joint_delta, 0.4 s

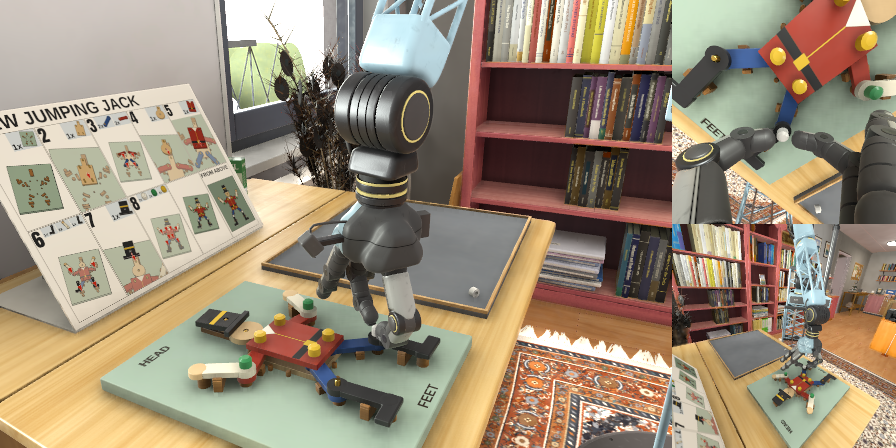R joints 13 54 21 102 -38 31 117, 720 18 53, 0 -3 -100, 11 -99 3, 19, tips 0 -23 158, 30 113 167, 0 19 160, -30 116 164. Torso joints 661. Base. Camera 931 579 421, -25 -90 -35, -96 28 -1

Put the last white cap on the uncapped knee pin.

R567473556534504511384499t500501500i500507495m500501500r500508493 B500500500
